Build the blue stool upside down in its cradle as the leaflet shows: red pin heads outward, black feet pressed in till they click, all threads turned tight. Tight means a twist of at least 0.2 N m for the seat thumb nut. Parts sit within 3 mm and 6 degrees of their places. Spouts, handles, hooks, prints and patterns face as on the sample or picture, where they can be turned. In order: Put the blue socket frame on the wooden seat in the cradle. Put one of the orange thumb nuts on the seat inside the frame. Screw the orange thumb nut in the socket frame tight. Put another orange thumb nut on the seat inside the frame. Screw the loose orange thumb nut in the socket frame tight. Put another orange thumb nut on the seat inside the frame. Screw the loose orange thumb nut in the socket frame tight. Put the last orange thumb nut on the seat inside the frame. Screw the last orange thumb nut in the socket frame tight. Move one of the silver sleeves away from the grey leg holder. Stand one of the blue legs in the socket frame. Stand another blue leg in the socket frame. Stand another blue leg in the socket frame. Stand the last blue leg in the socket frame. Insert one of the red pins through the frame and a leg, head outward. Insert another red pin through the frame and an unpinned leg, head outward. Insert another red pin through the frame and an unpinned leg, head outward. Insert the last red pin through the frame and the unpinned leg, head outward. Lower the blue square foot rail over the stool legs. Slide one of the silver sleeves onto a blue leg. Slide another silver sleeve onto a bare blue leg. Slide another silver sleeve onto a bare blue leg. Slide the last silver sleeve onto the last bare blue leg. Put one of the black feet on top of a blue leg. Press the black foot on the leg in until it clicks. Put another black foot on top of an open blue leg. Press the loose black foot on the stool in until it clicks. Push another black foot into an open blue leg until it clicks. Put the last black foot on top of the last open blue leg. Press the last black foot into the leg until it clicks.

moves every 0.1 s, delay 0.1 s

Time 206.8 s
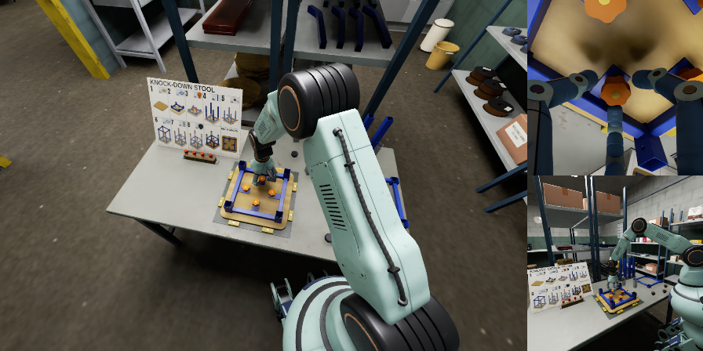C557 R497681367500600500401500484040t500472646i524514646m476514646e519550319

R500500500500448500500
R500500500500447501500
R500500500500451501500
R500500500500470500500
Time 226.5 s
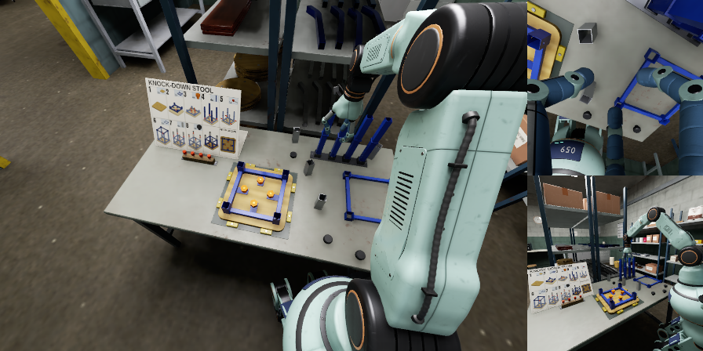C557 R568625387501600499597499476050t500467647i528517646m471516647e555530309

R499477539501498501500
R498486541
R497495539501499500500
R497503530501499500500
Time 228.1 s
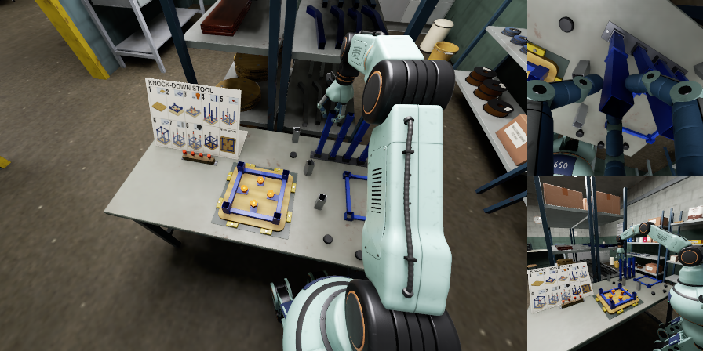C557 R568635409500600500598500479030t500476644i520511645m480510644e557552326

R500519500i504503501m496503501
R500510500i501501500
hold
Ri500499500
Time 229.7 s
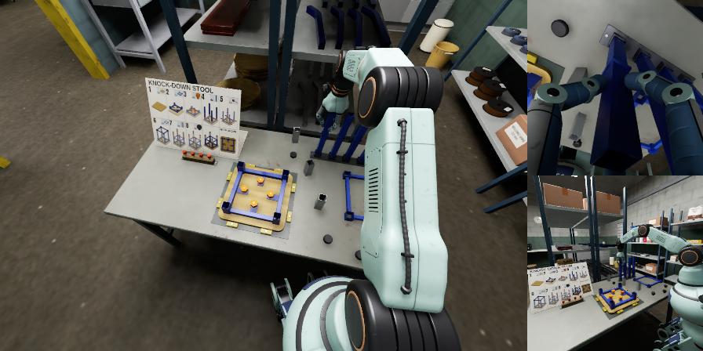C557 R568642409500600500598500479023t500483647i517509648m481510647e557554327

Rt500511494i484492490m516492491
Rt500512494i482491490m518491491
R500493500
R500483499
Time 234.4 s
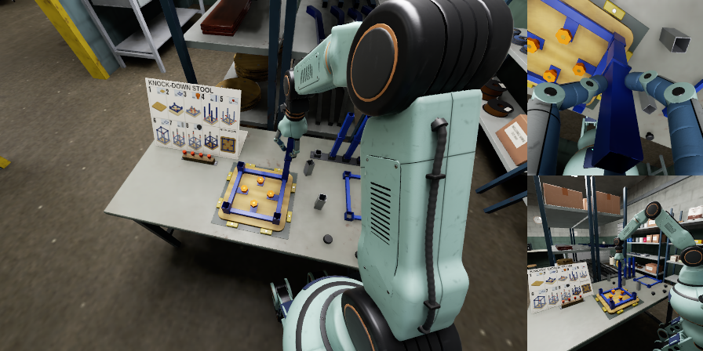C557 R523637372500600497598499480026t500481646i519510647m480511647e537525302

R500460500t500492501i505504500m494504500
R501451501m499501500
R510453507
R522461513500500500500
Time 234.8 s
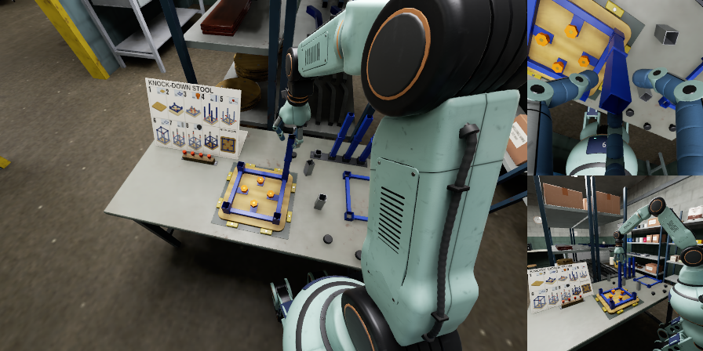C557 R524619372500600498598500480043t500472647i525515647m473515646e539520296

R535476520
R544489525501500500500
R549499528
R549503528
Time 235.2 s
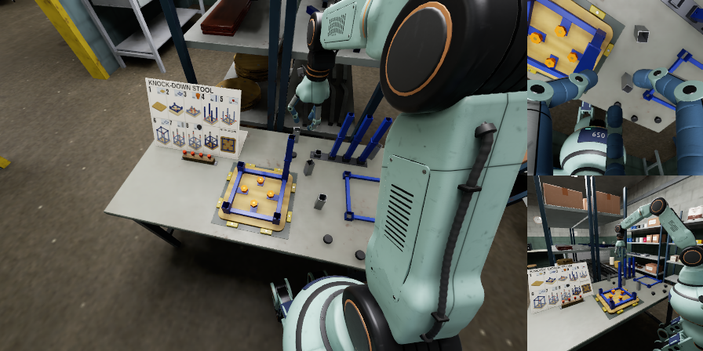C557 R540610381500600499598500480042t500471647i525515647m474515646e545523301

R548505527
R548506527501500500500
R549508527
R548510527
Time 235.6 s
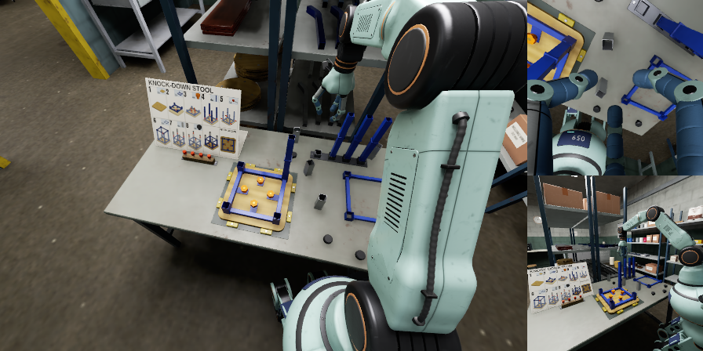C557 R562612393499600499598500480042t500471647i525515647m474515646e554532311

R544512527
R540513525502501500500
R532512520
R522509513501500499500
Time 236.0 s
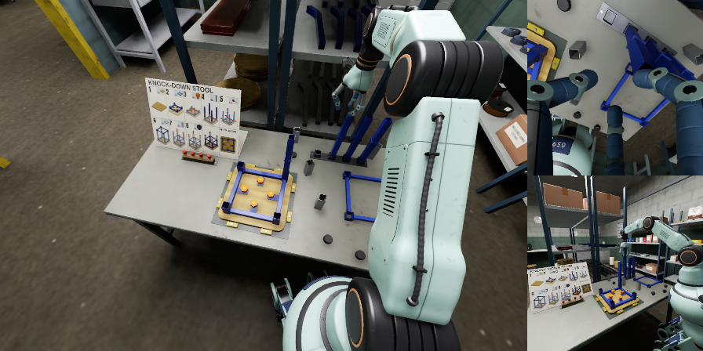C557 R580617404499600500598501479042t500471647i525515647m474515646e563545321

R511505507
hold
hold
hold
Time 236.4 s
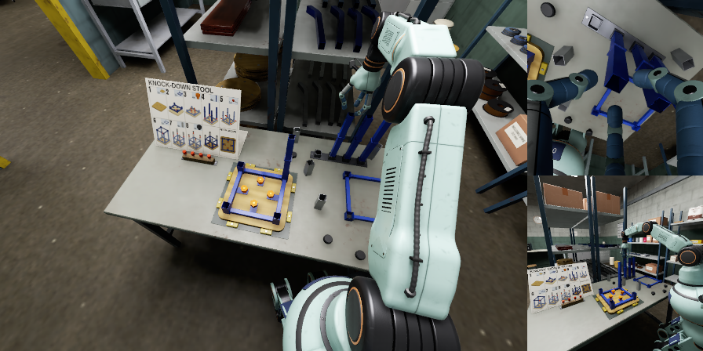C557 R585619406500600500598500479042t500471647i525515647m474515646e564548322

hold
R500513497
R501528494
R501539496
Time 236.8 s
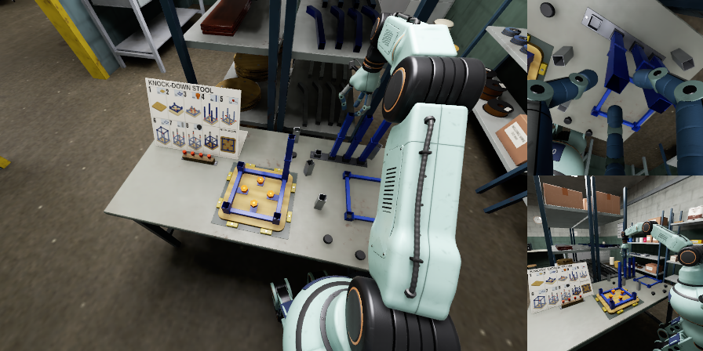C557 R584622406500600500598500479042t500471647i525515647m474515646e564548322

R500544499
R500541500
R500530500
R500516500
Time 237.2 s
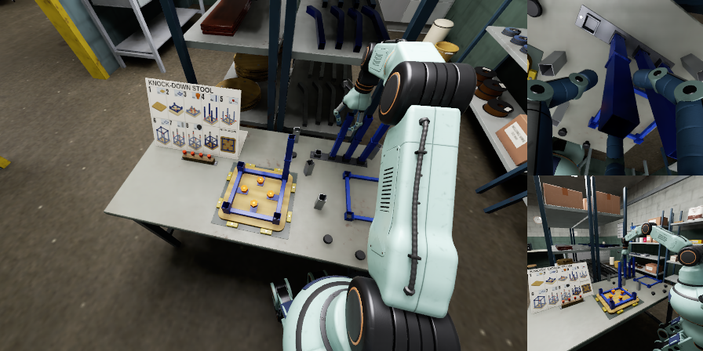C557 R585640405500600500598500480042t500471647i525515647m474515646e565552325

hold
hold
hold
R500500500500501500500t500507500i494496500m506497500
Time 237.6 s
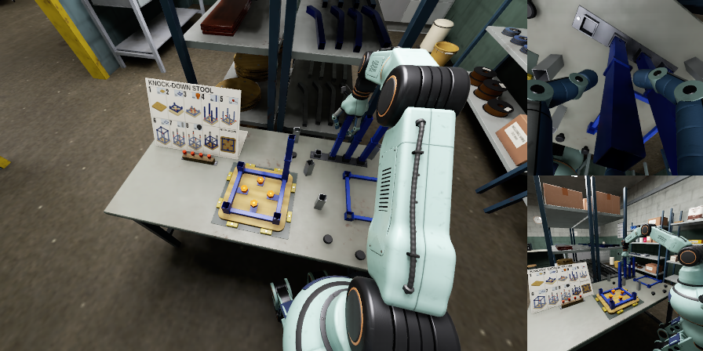C557 R585642405500600500598500480042t500471647i525515647m474515646e565553325

Rt500512500i490494500m510495500
Rt500512500i489494500m510495500
Rt500506500i493496500m510494500
Rt500503500i498499499m501500500
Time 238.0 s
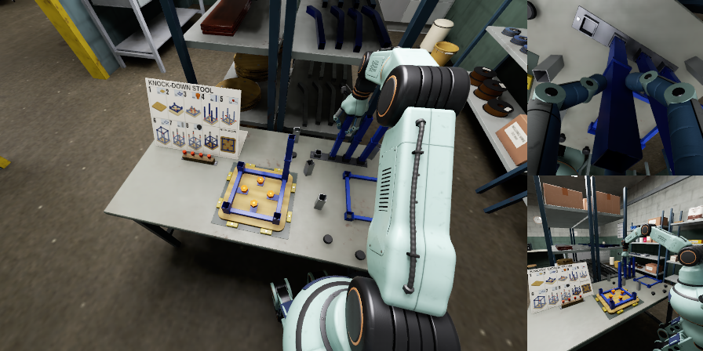C557 R585642405500600500598500479023t500483647i518510648m482510647e565553325

Rt500504498i493497496m505497497
Rt500509495i486493492m511494493
Rt500512493i482490490m517491490
R500497500i483491491
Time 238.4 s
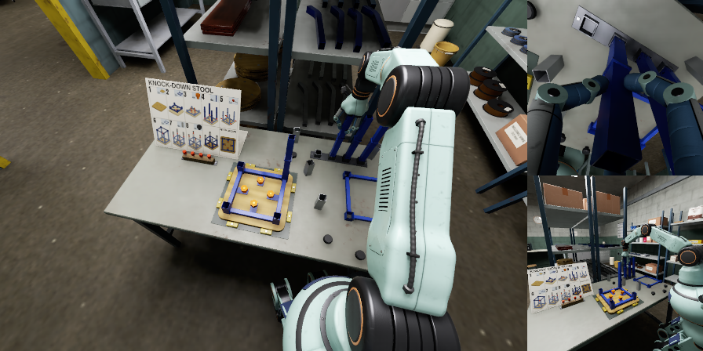C557 R585642405500600500598500479020t500485646i517509646m482509646e565553325

R500486500m516492492
R500473499t500510495
R497462494i483492491
R491458486
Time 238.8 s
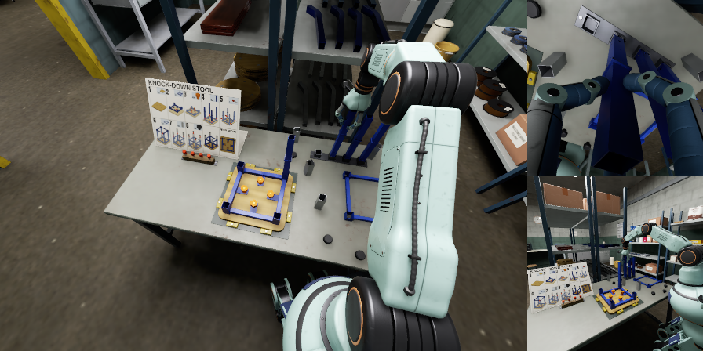C557 R584633404500600500598500479020t500485645i517509646m483509646e564548322

R482464473
R475475462
R471484457
R469489457
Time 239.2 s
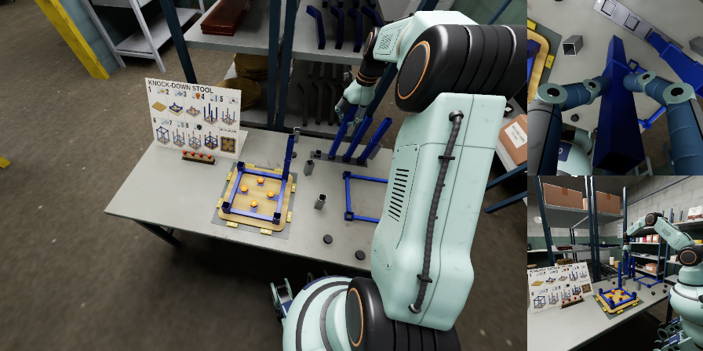C557 R574621390500600501598500479020t500485645i517509646m483509646e558531309

R468492458
R467493458499500500500
R466493458m517493492
R465493459
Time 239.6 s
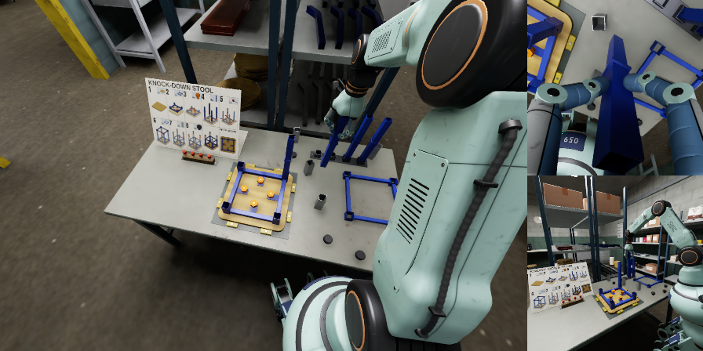C557 R560619371500600501598500479020t500485645i517509646m483509646e551518294

R464494460498500500500
R463495461
R463496462
R463497462
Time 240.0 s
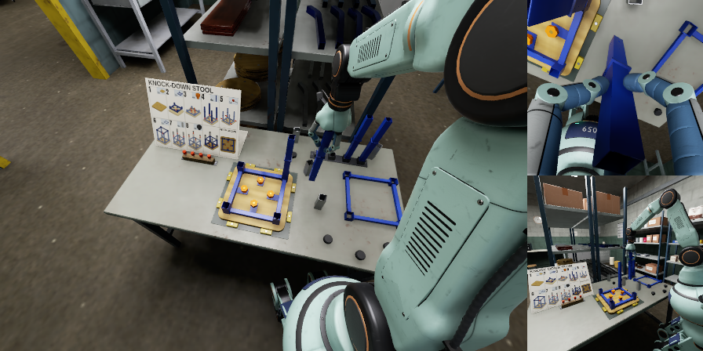C557 R544617355501600500598499479020t500485645i517509646m483510646e546511280

R462498462
R462500463
R463502463
R463504463i482493491m517493491
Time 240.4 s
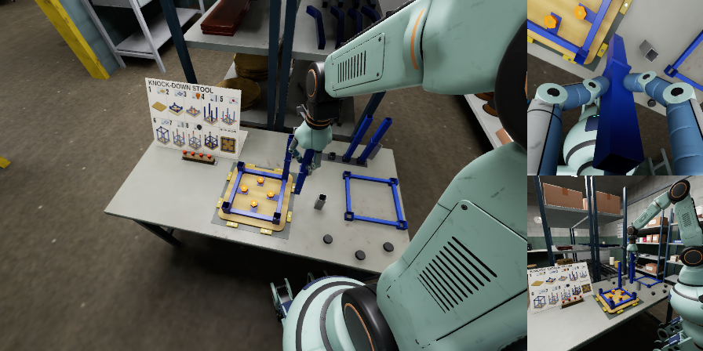C557 R527618338501600500598499479020t500485645i517509646m483510646e544507268

R465505464499500501500
R469506467
R477505474
R484504483
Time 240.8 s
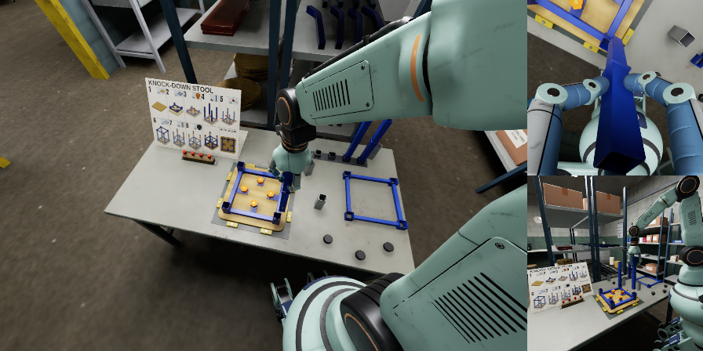C557 R514620324500600499598500479020t500485645i517509646m483510646e545506262

R492502492
hold
R500499500499500500500
hold
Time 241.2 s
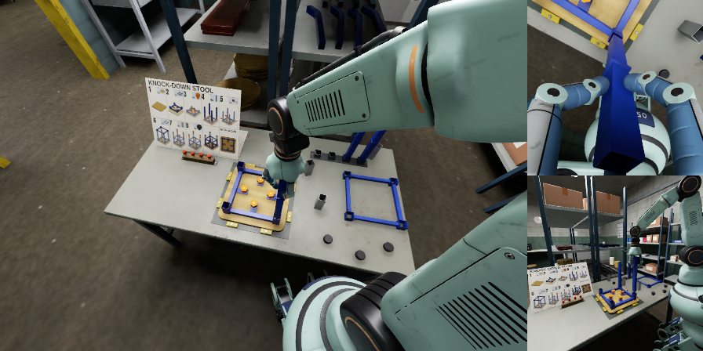C557 R512621322500600499598500479020t500485645i517509646m483510646e544506262

hold
R499505501499501500500
R498512501498502499500
R498513501498502499500
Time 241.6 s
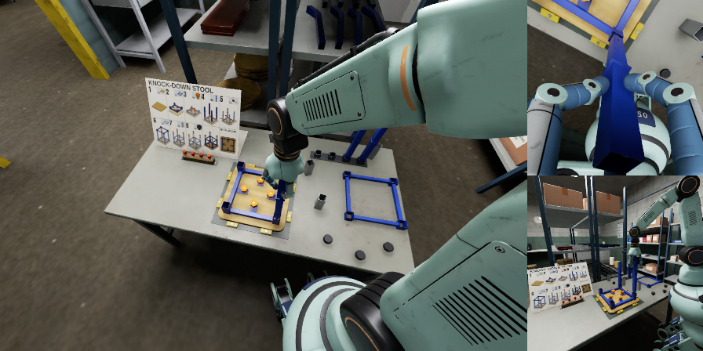C557 R512624322501600497597499478020t500485645i517509646m483510646e543506265

R499510500
R500505499
hold
hold
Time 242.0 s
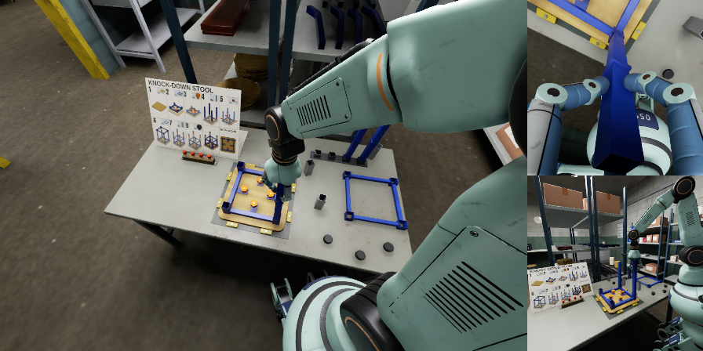C557 R511627322501600496597498477020t500485645i517509646m483510646e542507267

Ri482494491m518494491
R500500500
R500508500
R500516500
R500520500
R500521500
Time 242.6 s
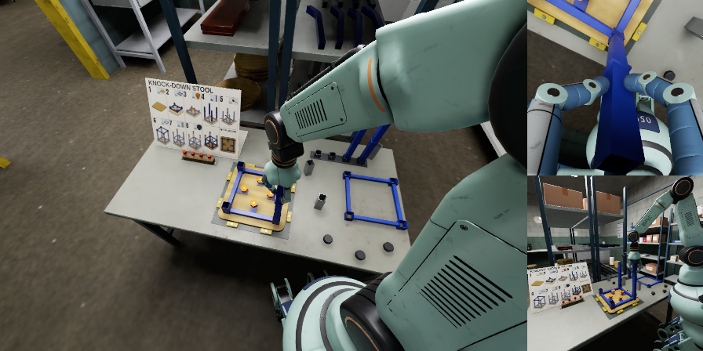C557 R511632322501600496597498477020t500485645i517509646m483510646e540508271

R501516500
R501511500
R500505499
hold
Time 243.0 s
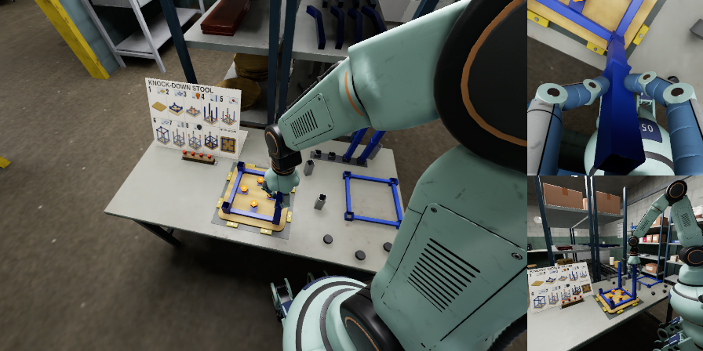C557 R511638322501600496597498477019t500486645i516509646m483510646e538510275

Rt500508496
hold
R500501500t500506497i486496494m514495493
R500500500t500502499i495498498m505498498
R500499501t500499500i501500500m499500500
Rt500497500i503501500m498502500
R500497500t500495500i504503500m496503500
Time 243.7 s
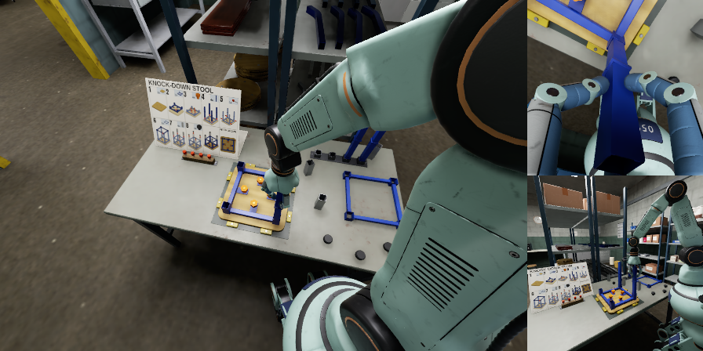C557 R511638322501600496597498477023t500484646i518510647m481510646e538510275

R500487500t500488501i508505500m492505500
R500474500i506504500
R500460500m496502500
R501452502m500500501
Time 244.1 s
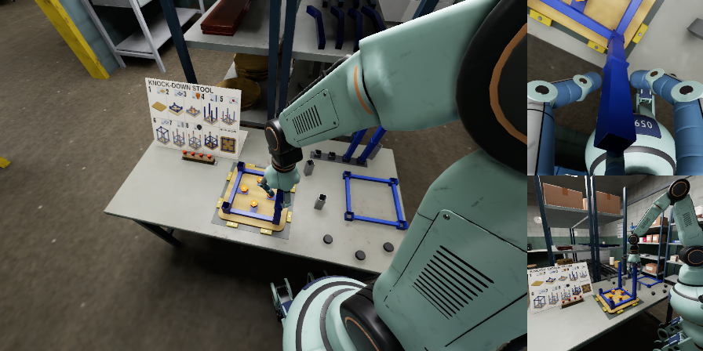C557 R511630322501600496597499477041t500473646i525514647m474515646e542507267

R510453510t500499500m501499500
R521462519500499500500
R531476530
R537488536500500500500
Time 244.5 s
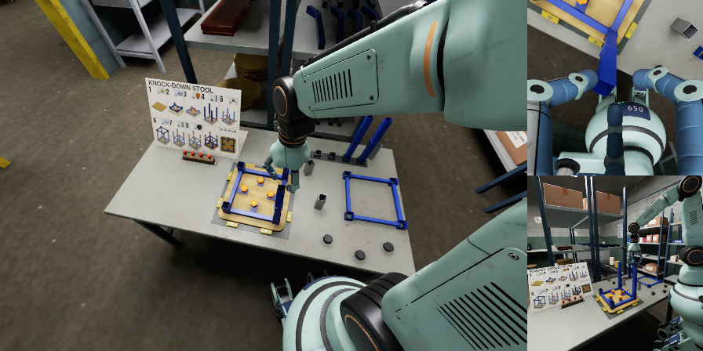C557 R518612328500600497597499478042t500471646i525514647m475514647e545505261

R541494539
R541497538501500500500
R542500538
R542501539501499499500
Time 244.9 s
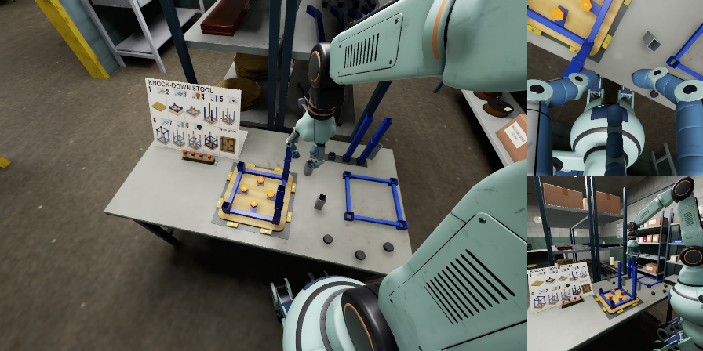C557 R535609344499600497597500478042t500471646i525514647m475514646e545508271

R541502539501499499500
R541503539
R542504538
R542504539502500499500
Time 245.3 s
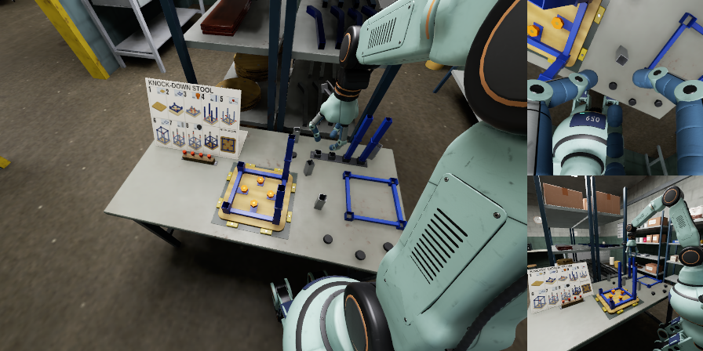C557 R553609360500600497598500478042t500471646i525514647m475514646e549513285

R542505539
R541506538
R541506538501499500500
R541507538
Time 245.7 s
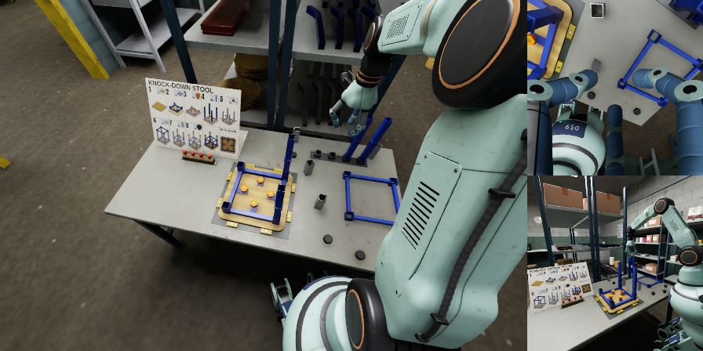C557 R572611377500600498598500479042t500471646i525514647m475514646e556522299

R542508538
R542509538
R539510535502500500500
R536511533
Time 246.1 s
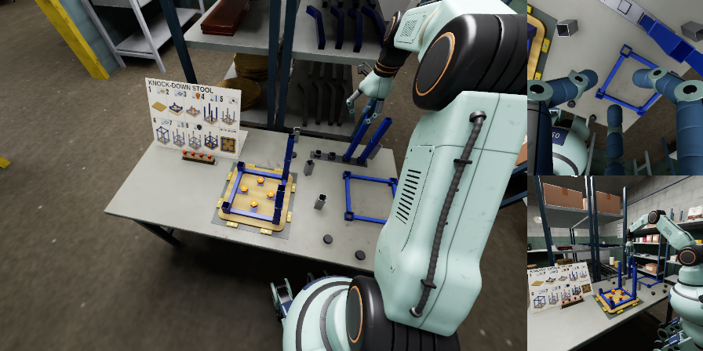C557 R590614393499600498598500479042t500471646i525514647m475514646e566538314

R528511526
R519509517
R509505509
hold
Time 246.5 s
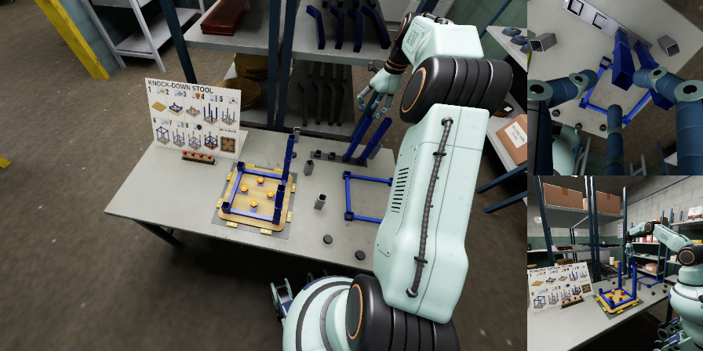C557 R601618402499600499598501479042t500471646i525514647m475514646e572550321

hold
hold
R502513497
R504527494500500499500
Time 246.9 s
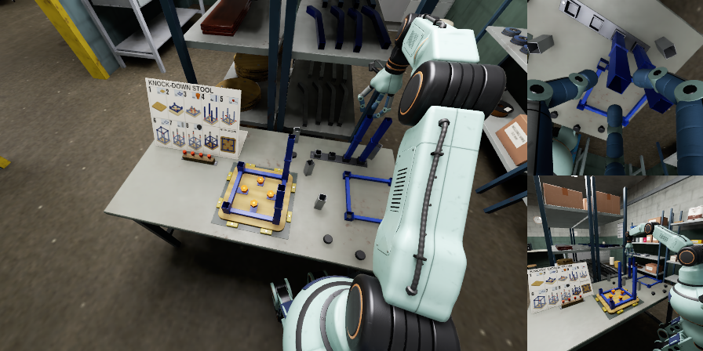C557 R601619403500600500598500479042t500471646i525514647m475514646e572549321

R503539495
R501545499
R500541501
R500530501
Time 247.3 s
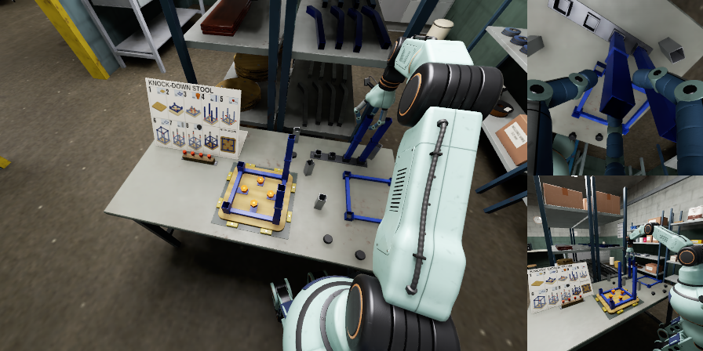C557 R602636401500600500598500479042t500471646i525514647m475514646e573553323

R500516500
hold
hold
hold
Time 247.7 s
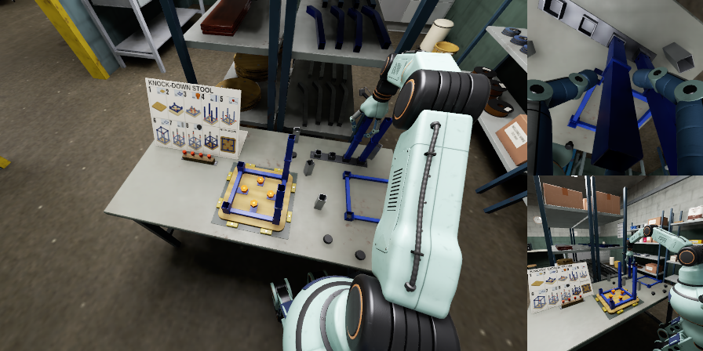C557 R602642402500600500598500479042t500471646i525514647m475514646e573554324

Rt500512500i490494500m510494500
hold
Rt500512500i489494500m511494500
Rt500502499i497499499m503499499
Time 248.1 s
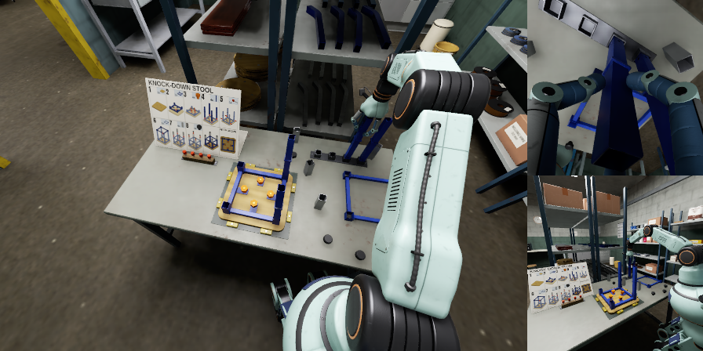C557 R602642402500600500598500479023t500482647i518510647m482510647e573554324

Rt500504498i492496496m508496496
Rt500508495i486493492m514493492
Rt500511494i484492490m516491490
Ri484492491m516492491
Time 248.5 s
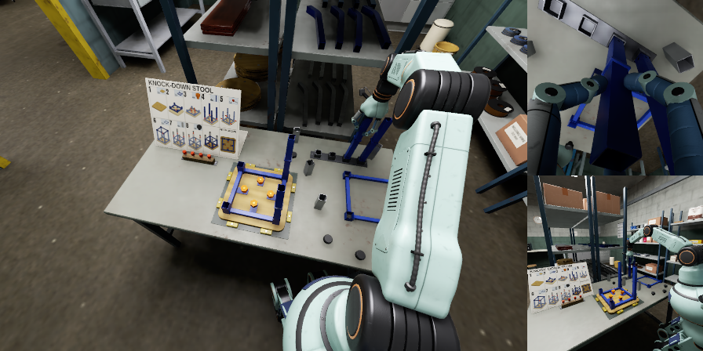C557 R602642402500600500598500479020t500484645i517509646m483509646e573554324

R500493499i485493492
R500481499t500509496m515493492
R497468498501499500500
R492458494
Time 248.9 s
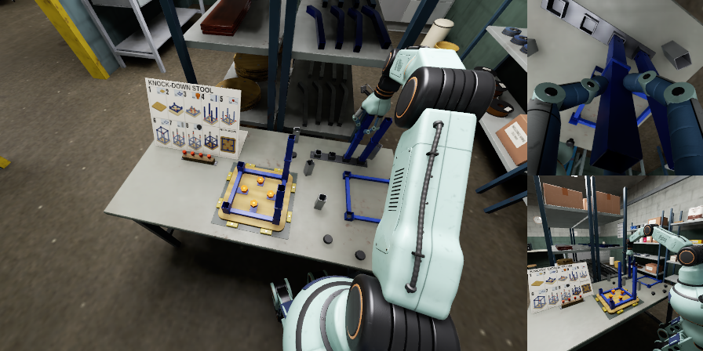C557 R602635401500600500598500480020t500484645i517508646m483508646e572551322

R482458486500495500500
R470468477499489500500
R461480472499486500500
R457485470500485500500
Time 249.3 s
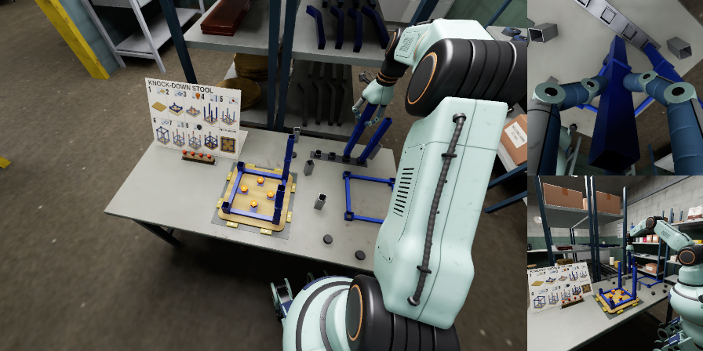C557 R590622392500600500600500493020t500484645i517508646m483508646e565536313

R457488470500485500500
R456490469500484500500
R455492470499485500500
R455492471499485500500
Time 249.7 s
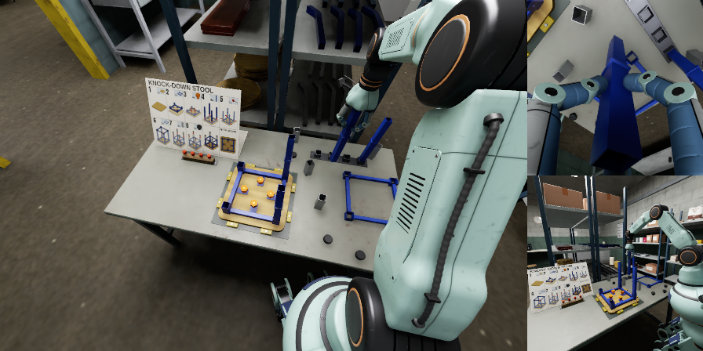C557 R570618380501600501599499517020t500484645i517508646m483508646e555523300

R455493472499485500500m516494492
R454493472499484501500
R454493473499485501500
R454492475500485500500
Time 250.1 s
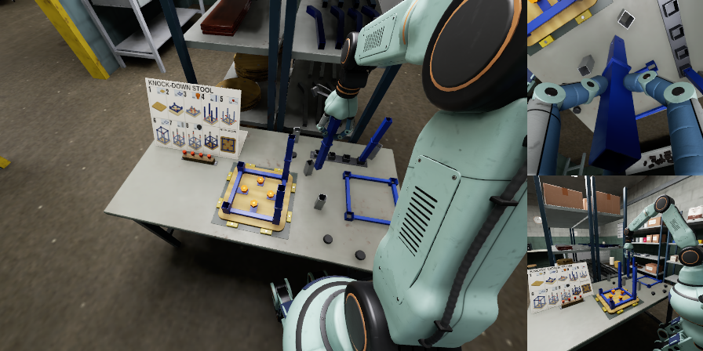C557 R550616367501600500592499539020t500484645i517508646m483509646e547515289

R453493476500485500500
R452493476499485501500
R452494477499484501500
R451494478499484500500
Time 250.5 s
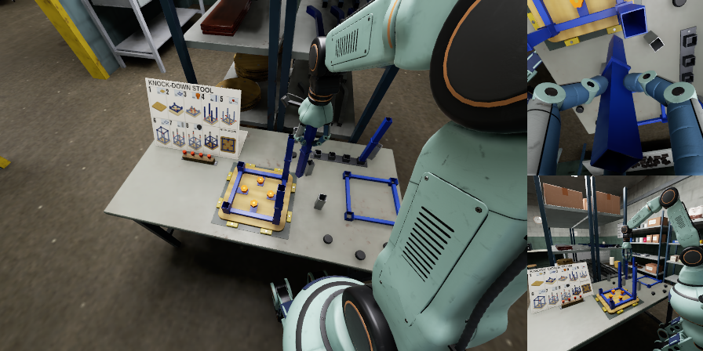C557 R530613357501600501580499559020t500484645i517508646m483509646e542512281

R451496479499485500500
R451498479499485501500
R450500479499485501500
R450501481500485500500
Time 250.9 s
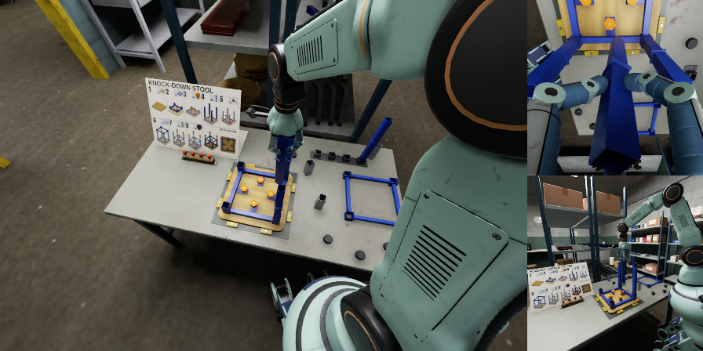C557 R508612348502600500565499576020t500484645i517508646m483509646e538511277

R449503481500484500500i484494492
R450505482499485501500
R452507482499485501500
R451509482499484501500
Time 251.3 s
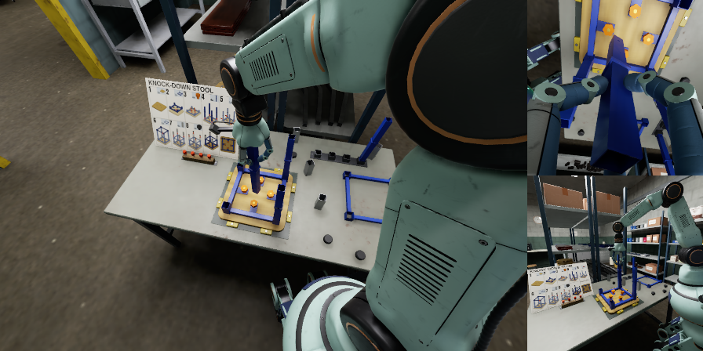C557 R486615340502600500545499589020t500484645i517509646m483509646e531512279

R452510482500485501500
R454511482500486501500
R462510486500488500500
R472508490499491500500
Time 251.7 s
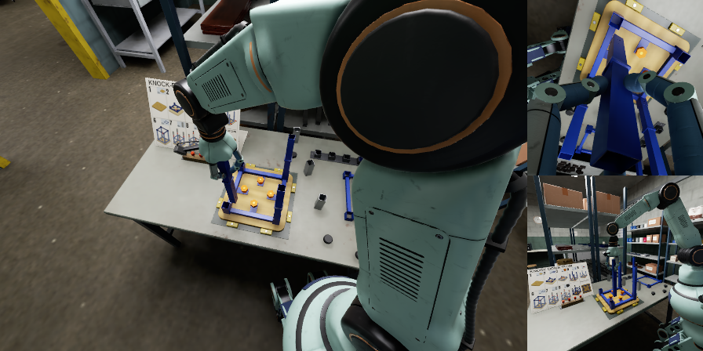C557 R467620333502600501525499597020t500484645i517509646m483509646e522516281

R482504494499494501500
R493501497
hold
hold
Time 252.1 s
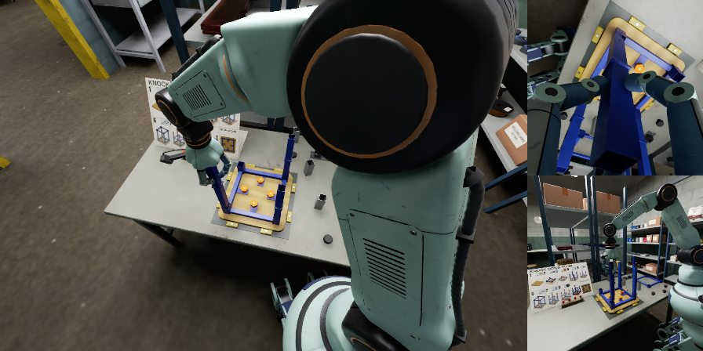C557 R462621331502600500520500598020t500484645i517509646m483509646e519518282

hold
R500504504499502500500
R499510507499503500500
R499512505499503500500
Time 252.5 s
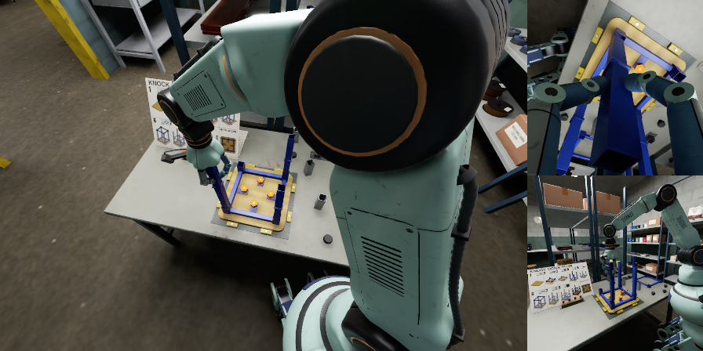C557 R462623333502600499522501597020t500484645i517509646m483509646e517519284

R500509501
R501505499
Ri484495493m516494492
hold
